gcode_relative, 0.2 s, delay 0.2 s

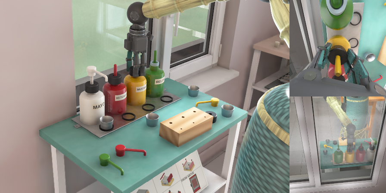R 862 -51 151, 0 1 -100, -99 11 0, 48. Camera -298 719 751, 72 -51 -46, -56 -83 5

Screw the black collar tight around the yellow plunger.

G91 G1 X0.0 Y0.0 Z0.0 A-0.2 B0.3 C-5.5 S62.3
